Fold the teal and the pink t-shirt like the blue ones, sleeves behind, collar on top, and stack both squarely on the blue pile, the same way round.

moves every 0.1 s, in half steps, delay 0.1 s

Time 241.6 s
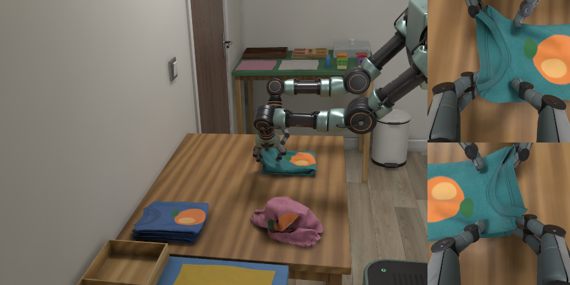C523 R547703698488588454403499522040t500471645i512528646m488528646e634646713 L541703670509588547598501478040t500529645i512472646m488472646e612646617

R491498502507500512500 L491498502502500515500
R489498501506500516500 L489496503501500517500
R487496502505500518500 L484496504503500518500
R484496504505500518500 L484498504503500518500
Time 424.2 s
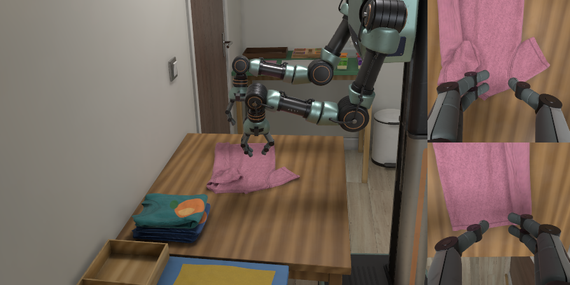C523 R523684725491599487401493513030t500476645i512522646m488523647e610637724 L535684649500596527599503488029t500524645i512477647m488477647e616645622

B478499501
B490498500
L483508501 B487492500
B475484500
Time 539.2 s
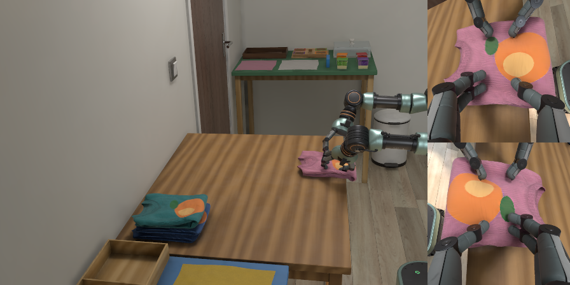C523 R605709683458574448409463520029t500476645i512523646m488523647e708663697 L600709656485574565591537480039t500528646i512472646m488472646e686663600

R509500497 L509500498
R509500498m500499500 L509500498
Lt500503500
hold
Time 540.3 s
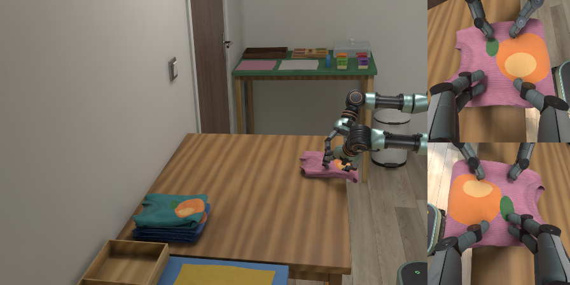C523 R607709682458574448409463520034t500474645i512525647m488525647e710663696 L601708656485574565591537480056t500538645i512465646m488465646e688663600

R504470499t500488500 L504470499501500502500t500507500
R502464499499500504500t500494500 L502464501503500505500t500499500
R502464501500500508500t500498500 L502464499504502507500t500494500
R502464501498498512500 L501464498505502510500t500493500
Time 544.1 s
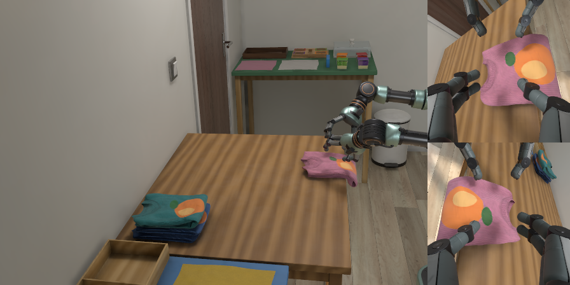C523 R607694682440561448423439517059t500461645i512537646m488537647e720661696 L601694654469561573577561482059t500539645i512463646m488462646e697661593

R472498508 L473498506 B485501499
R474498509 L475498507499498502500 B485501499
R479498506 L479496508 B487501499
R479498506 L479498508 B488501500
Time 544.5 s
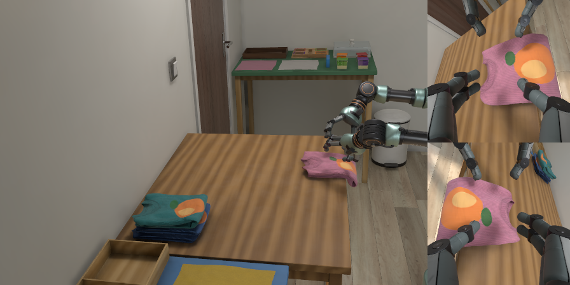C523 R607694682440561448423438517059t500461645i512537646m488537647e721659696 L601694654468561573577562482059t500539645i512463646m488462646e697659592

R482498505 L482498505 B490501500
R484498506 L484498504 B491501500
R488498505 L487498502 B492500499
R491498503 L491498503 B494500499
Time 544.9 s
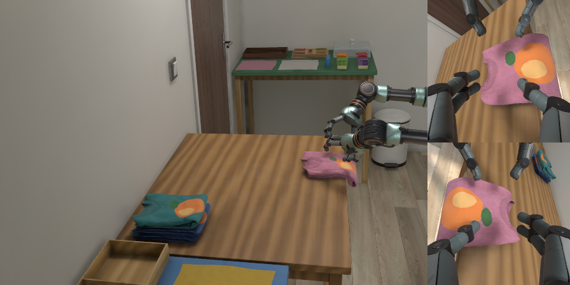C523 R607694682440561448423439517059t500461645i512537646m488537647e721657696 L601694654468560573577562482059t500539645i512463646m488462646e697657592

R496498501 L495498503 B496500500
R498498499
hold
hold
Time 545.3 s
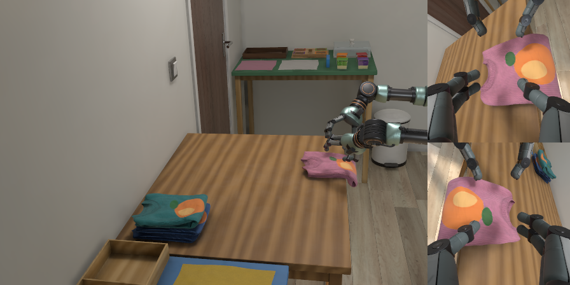C523 R607694682440561448423438517059t500461645i512537646m488537647e721657696 L601694655468560573577562482059t500539645i512463646m488462646e697657592

R502498501 L502498499
hold
hold
hold
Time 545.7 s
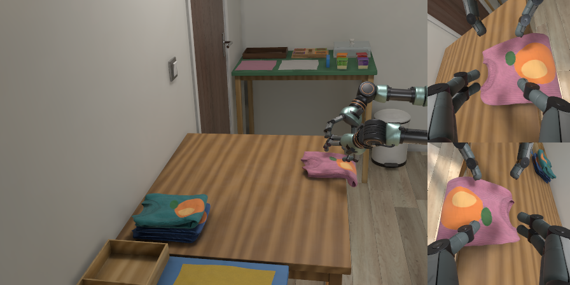C523 R607694682440561448423438517059t500461645i512537646m488537647e721657696 L601694654468561573577562482059t500539645i512463646m488462646e697657592

hold
R511498497501500502500t500493500i500508500m500508500 L511498497499500502500t500508500i500492500m500492500
R520498496t500484500i500516500m500516500 L520498496501500504500t500516500i500484500m500484500
R531498493503502505500t500483500i500517500m500517500 L531498495500498506500t500517500i500483500m500483500
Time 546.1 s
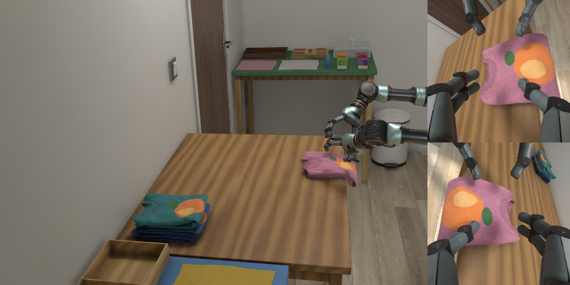C523 R609694682439560448424438517072t500455646i512544647m488544647e723658696 L603694654467560573576563482072t500546646i512456647m488456646e699658592

R538498491504502507500 L540498493502498509500m500488500
R545502489503502509500 L546500493501498511500
R547502489505502512500 L548502492501498511500
R549504490505502512500 L549504490500498513500
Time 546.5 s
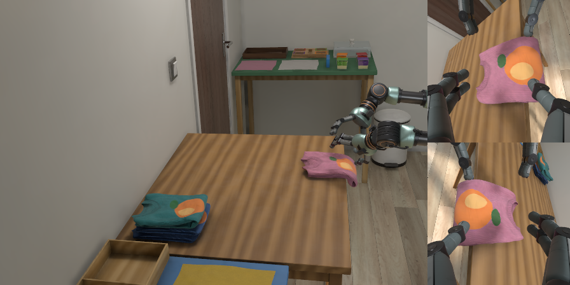C523 R616694680435558451427433516094t500443645i512555647m488555647e730661693 L610694653463558572572567484094t500557645i512445646m488445646e708661591

R549506490504502514500i500501500 L549506490500498515500
R548512487506504516500 L547512491501498517500
R544520486509504519500 L544518492502496520500
R537528488509502519500 L538528493504496520500
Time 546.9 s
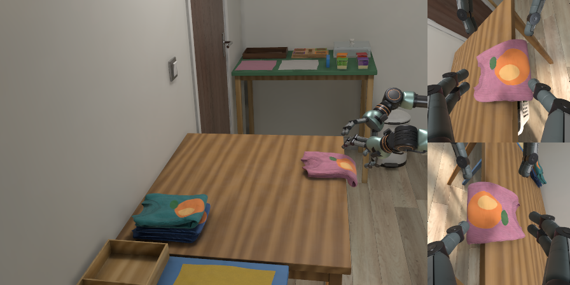C523 R627697678427552455437424515095t500443645i512556647m488555647e747664686 L620697651454552572564576485095t500557645i512445646m488444646e725664591

R530538490507502519500 L531538493502498520500
R523544492505502518500 L525544495502498520500
R518546495505502518500 L520546498503498518500
R514546496505502518500 L515548498503498518500
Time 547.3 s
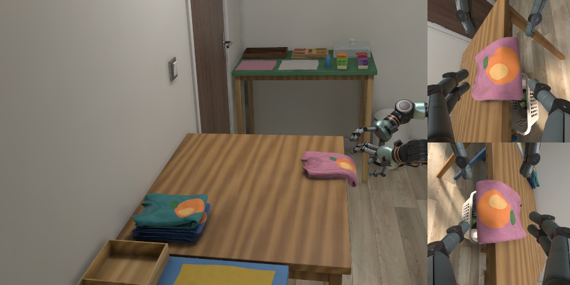C523 R632706676420544458448416512095t500443645i512556647m488555647e755664684 L626706650446544572553584488095t500557645i512445646m488444646e733664589

R509546497506502516500 L509546498503498518500
R500546500506502516500 L502546499503498518500
R491544503506502516500 L491544502503498518500
R477534508506502516500 L477534506501498517500
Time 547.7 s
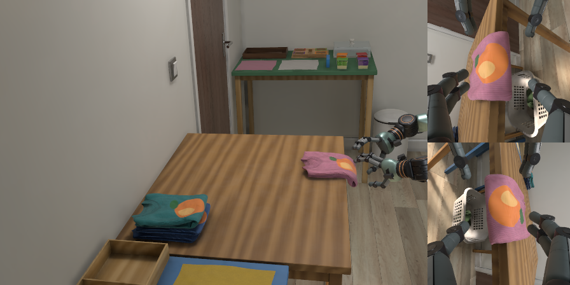C523 R632715676415535461458410510095t500443645i512556647m488555647e753664685 L626715650440535572542590491095t500557645i512445646m488444646e732664588

R467524511506502514500 L466522509502498515500
R459508513503502509500 L457508510501498511500
R456500514503502505500 L455502510
R459496513501500504500 L459498511501500504500
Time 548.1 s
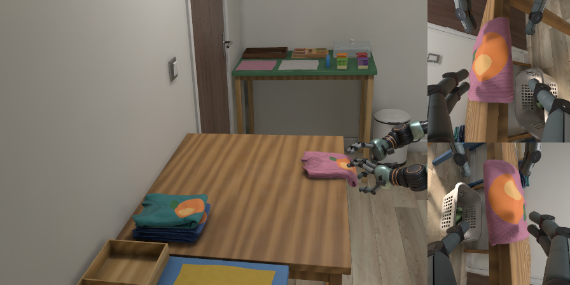C523 R623718679412530463465407508095t500443645i512556647m488555647e744664689 L617718652437530571535593492095t500557645i512445646m488444646e722664590

R464498510 L464496508
R472498508 L471496506
R479496506502500501500 L478496504
R491496503 L489498501
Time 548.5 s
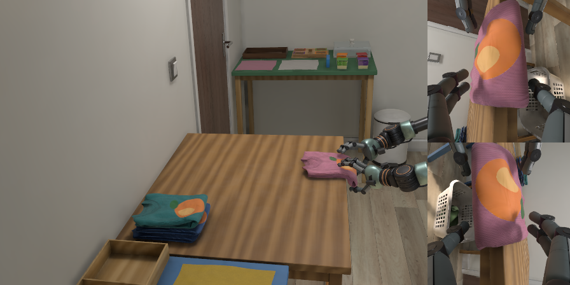C523 R616718681412528463466406508095t500443645i512556647m488555647e737662691 L610718653436529572534594492095t500557645i512445646m488444646e714662591

hold
hold
hold
R502496501t500505500i500496500m500497500 L502496501t500494500i500505500m500505500
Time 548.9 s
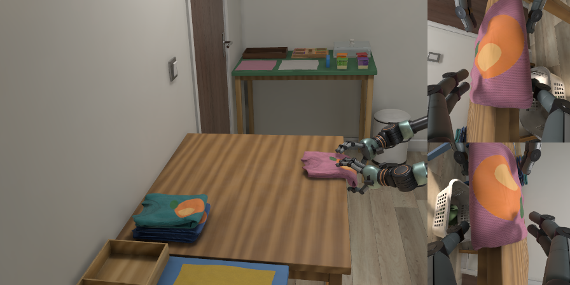C523 R616718681412529463466406507095t500443645i512556647m488555647e736662691 L610718653436529572534594492095t500557645i512445646m488444646e714662591

R502494499i500495500m500496500 L502494501t500493500i500506500
R502492499t500505500i500495500m500496500 L504492499m500505500
R502492499i500495500m500496500 L504492499t500498500i500506500m500505500
R504494499i500495500m500496500 L504494499i500506500m500506500
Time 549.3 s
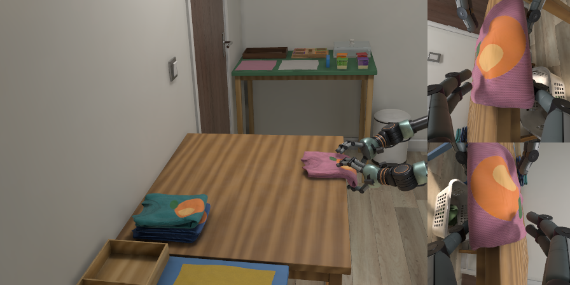C523 R616717681412529463466406507086t500448645i512551647m488551647e737663691 L610717653436529572534594492083t500551645i512451646m488450646e715662591

R504494499t500502500i500495500m500495500 L502492501t500499500i500506500
R502492499t500503500i500495500m500495500 L502492499t500497500i500506500m500505500
R502492499t500503500i500495500m500495500 L502492499t500496500i500505500m500505500
R502492499t500503500i500495500m500495500 L504494499t500496500i500505500m500505500
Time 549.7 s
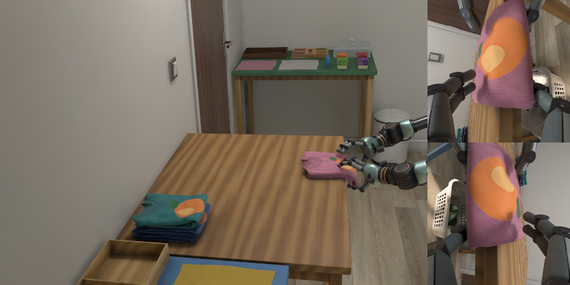C523 R617716681412529463466406507078t500451645i512545647m488546647e738663691 L610716653436529572534594492075t500549645i512457646m488456646e715663591

R502492499t500503500i500495500m500495500 L502492499t500496500i500505500m500505500
R502492499t500504500i500495500m500495500 L502492499t500496500i500505500m500505500
R502494499i500495500m500495500 L502492499t500496500i500505500m500505500
R502494499t500504500i500495500m500495500 L504494499t500495500i500505500m500505500
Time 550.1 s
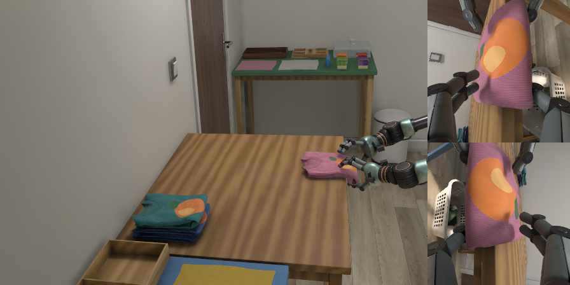C523 R617715681412529463466406507068t500454645i512539647m488540647e739663690 L611715653436529572534594492065t500544645i512463646m488461646e716663591

R502492499t500505500i500495500m500495500 L504494499t500495500i500505500m500505500
R504494499t500505500i500495500m500495500 L504494499t500495500i500505500m500505500
Rt500505500i500495500m500495500 Lt500495500i500505500m500505500
R504498499t500505500i500495500m500495500 Lt500495500i500505500m500505500
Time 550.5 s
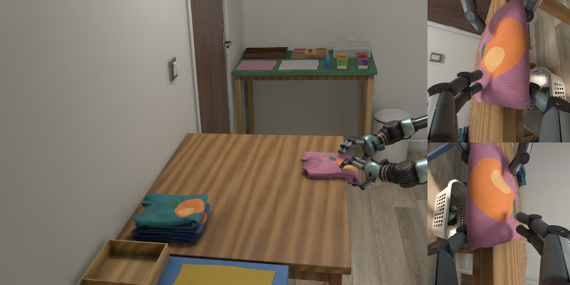C523 R617714681412529463466406507058t500460645i512534647m488535647e740663690 L611714653436529572534594492054t500539645i512468646m488467646e717663590

R504496499t500505500i500495500m500495500 L504498499t500495500i500505500m500505500
Rt500505500i500495500m500495500 L504496499t500495500i500505500m500505500
R504496499t500505500i500495500m500495500 L504496499t500495500i500505500m500505500
Rt500505500i500495500m500495500 L504496499t500495500i500504500m500505500
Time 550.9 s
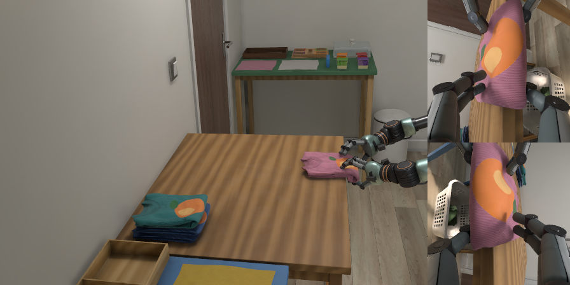C523 R618714681412529463466406507047t500465645i512528647m488529647e740663690 L612714653436529572534594492042t500533646i512474646m488472646e718663590

R504498499t500505500i500495500m500494500 Lt500495500i500504500m500505500
R504496499t500505500i500495500m500494500 L504496499t500495500i500504500m500505500
Rt500505500i500495500m500494500 Lt500495500i500504500m500505500
R502496499t500505500i500495500m500494500 Lt500495500i500504500m500505500
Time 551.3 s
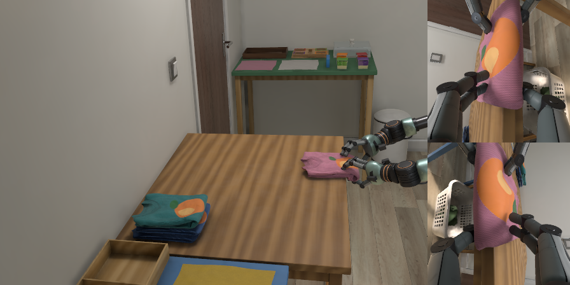C523 R618714680412529463466406507035t500471646i512523647m488523647e741663690 L612714653436529572534594492032t500527646i512478646m488478646e719663590

R504498499t500505500i500495500m500494500 L504498499t500495500i500504500m500505500
R504498499t500505500i500495500m500494500 L505498497t500495500i500504500m500505500
R504496499t500505500i500495500m500494500 Lt500495500i500504500m500505500
R505496497t500505500i500495500m500494500 L504496499t500495500i500504500m500505500
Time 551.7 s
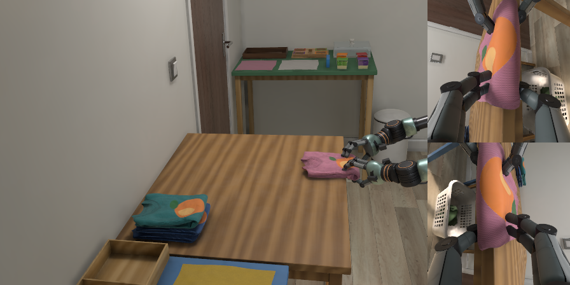C523 R619714680412529463466406507023t500476646i512517647m488516647e741663690 L612714653436529572534594492021t500521646i512483646m488483647e719663590

Rt500505500i500495500m500494500 L504496499t500495500i500504500m500505500
R504498499t500505500i500495500m500494500 Lt500495500i500504500m500505500
Rt500505500i500495500m500493499 L504498499t500495500i500504500m500506500
R504498499t500506500i500494500m500493499 Lt500495500i500505500m500506500
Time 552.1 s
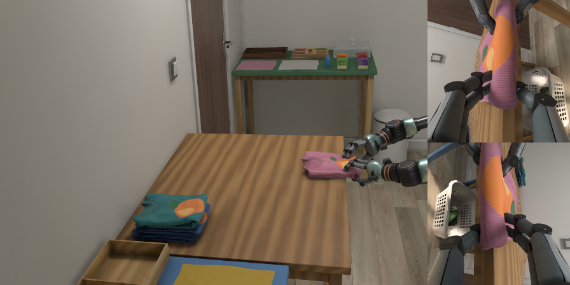C523 R619714680412529463466406507014t500481646i512512647m488511648e742663689 L613714653436529572534594492012t500516646i512487647m488487647e720663590

Rt500506500i500494500m500493499 Lt500494500i500505500m500507499
Rt500507499i500494499m500493499 Lt500494500i500505500m500507499
Rt500503499i500493499m500492499 Lt500493500i500506500m500508499
Ri500492499m500497499 Lt500498499i500507499m500508499
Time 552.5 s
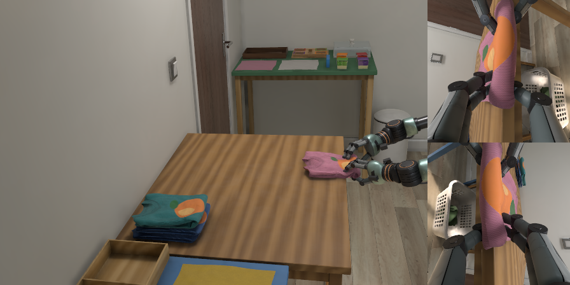C523 R619714680412529463467406507010t500482647i512509648m488509648e742664689 L613714653436529572534594492007t500513647i512489648m488490648e720663590

Rm500497498 Li500508498m500504498
Rt500505498i500497498m500494498 Li500509498
Rt500514494i500491495m500488495 Li500509498
Rt500523490i500485492m500481492 Lt500492497i500506497m500507497
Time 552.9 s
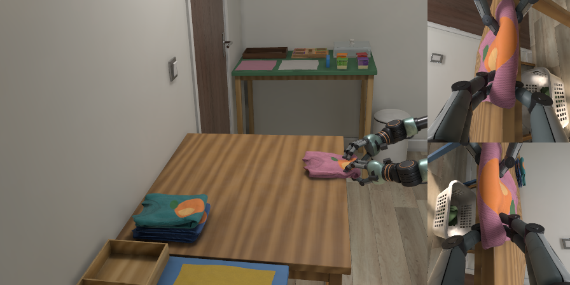C523 R619714680412529463467406507009t500482647i512507647m488508648e742664689 L613714653436529572534594492007t500516647i512493648m488490648e720663590

Rt500528486i500480489m500477488 Lt500483493i500511494m500514494
Ri500481490m500478489 Lt500475488i500517491m500521491
Rt500526487 Lt500473486i500520489m500522489
hold
Lt500475486
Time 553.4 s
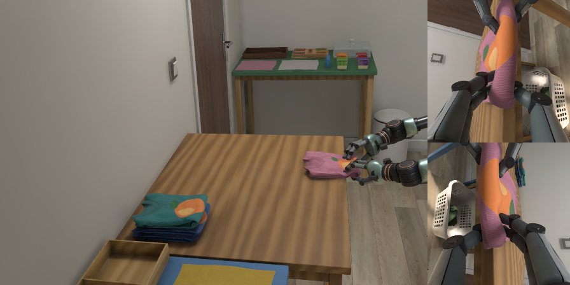C523 R619713680412528463467406507006t500484646i512506647m488508648e742663689 L613713653436529572534594492004t500513646i512492647m488492648e720663590

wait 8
R499490502 L500490500
R498480501499500498500 L498480499501500498500
R496470501497500495500 L494468500499502496500t500475487
R493460502497498495500 L491460502499502496500
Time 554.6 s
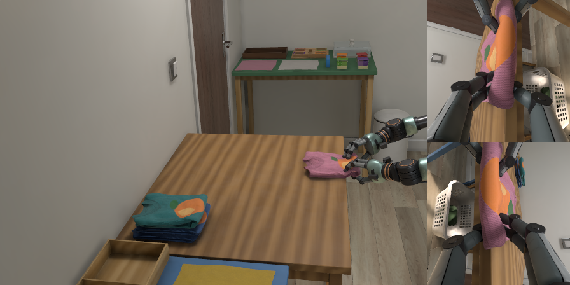C523 R619711680412529463466406508006t500484646i512506647m488507648e743664689 L613711653437529572535593492004t500513646i512492647m488492647e721663590

R489452503497498495500 L489452503499502496500
R489450503497498495500 L489452503500502494500
R487448502497500495500 L487448502500502494500
R486450504499498496500 L487450502499500496500
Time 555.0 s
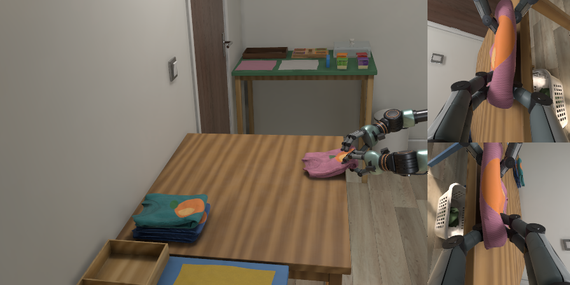C523 R617702681414532461462408509006t500483646i512506647m488507647e743664689 L610702653439532573539592491004t500513646i512492647m488492647e720663591

R484448504499498496500 L487448502499500498500
R486450504 L484450504499502498500
R486452504 L484452504
R482452505498500499500 L482452503501500498500
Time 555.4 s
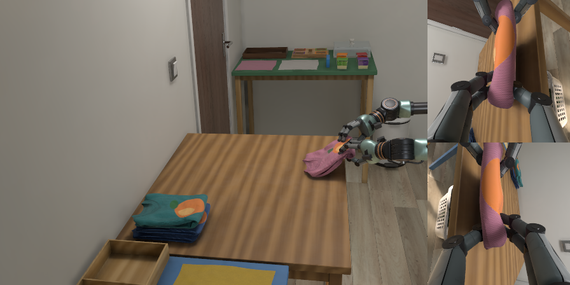C523 R613693682415534460459409509006t500483646i512506647m488507647e740663689 L607692654441534573541591490004t500513646i512492647m488492647e718663592

R482452505499500498500 L482452503501500498500
R482452503499498498500 L482450505
R482452505499498498500 L482452505499502498500
R482450505 L480452504
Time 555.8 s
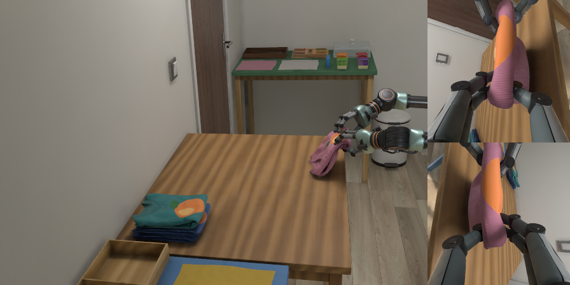C523 R609683682416535459458410510006t500483646i512506647m488507647e736662690 L603683655441535573542590490004t500513646i512492647m488492647e714662593

R482452505499500498500 L480454504499500496500
R480452504 L480452504
R480452504501500498500 L482452505
R482454505 L482452505
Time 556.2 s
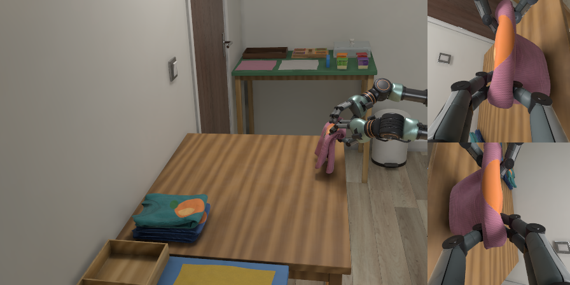C523 R605674683416536459456411510006t500483646i512506647m488507647e730661691 L598674656442537573544589490004t500513646i512492647m488492647e709660595

R480452504 L480452504
R482454505 L480454504
R480452504500502500500 L480454504
R480454504 L480454504498498499500
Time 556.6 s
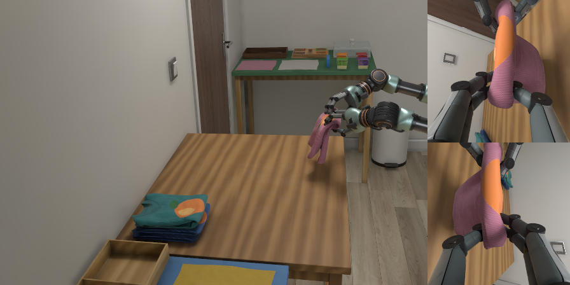C523 R600664685416537459456411510006t500483646i512506647m488507647e725658692 L594664657442537573544589490004t500513646i512492647m488492647e703658596

R480456504 L480454504
R479454506500502500500 L479454506
R479454506 L479456506499498502500
R478454504502502501500 L477454506
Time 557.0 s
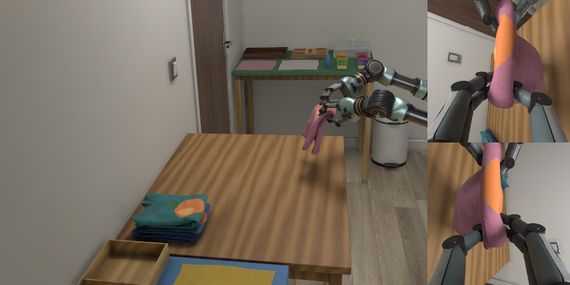C523 R595655686416537461456411511006t500483646i512506647m488507647e719656693 L589655658442538572545589490004t500513646i512492647m488492647e697655598

R480458504 L480458504
R482464505 L482462503
R486468504 L487468502500498500500
R491476503500502500500 L489476503
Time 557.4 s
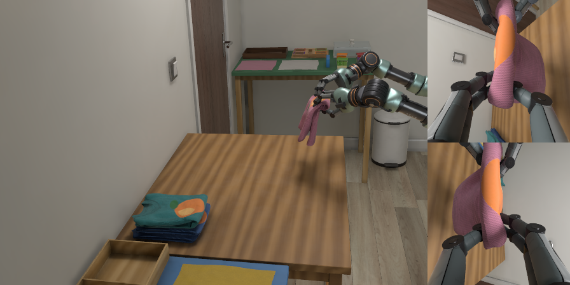C523 R591647687416537461456411510006t500483646i512506647m488507647e713652694 L584647659441537571544589490004t500513646i512492647m488492647e692652600

R498486501 L498488501
L500492500
hold
hold
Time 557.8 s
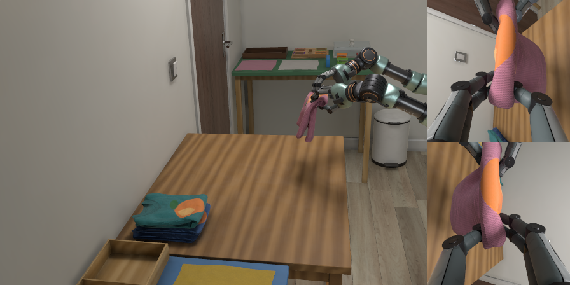C523 R589645687415537462456411510006t500483646i512506647m488507647e712652693 L583645659440537571544589490004t500513646i512492647m488492647e691651600

hold
hold
hold
hold
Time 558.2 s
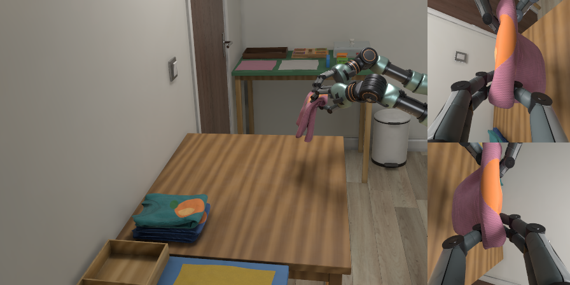C523 R589645687415537462456411510006t500483646i512506647m488507647e712652693 L583645659440537571544589490004t500513646i512492647m488492647e691651600

hold
hold
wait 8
B504502500
B512505500
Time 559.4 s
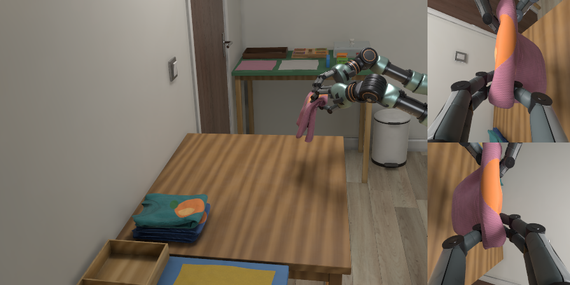C523 R589645687415537462456411510006t500483646i512506647m488507647e712652693 L583645659440537571544589490004t500513646i512492647m488492647e690652600

B522509500
R494502498501500498500 B531512500
B538515500
B545518500
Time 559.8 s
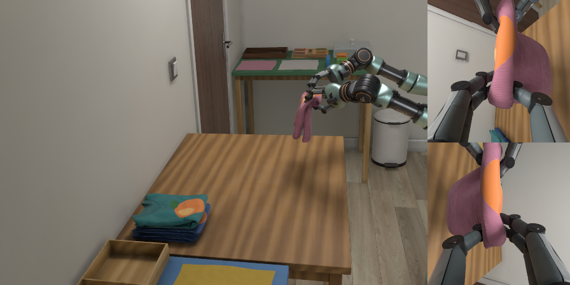C523 R579645686415537462456411510006t500483646i512506647m488507647e699651692 L573645658440537571544589490004t500513646i512492647m488492647e678651598

B550521500
B555523500
B559524500
B564526501
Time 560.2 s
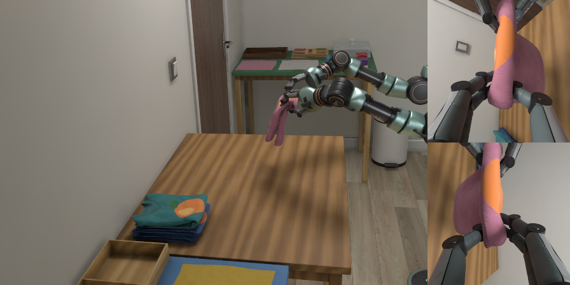C523 R557645682415537462456411510006t500483646i512506647m488507647e675652688 L550645654440537571544589490004t500513646i512492647m488492647e654651594

B564526501
B565527500
B563526500
B560524500
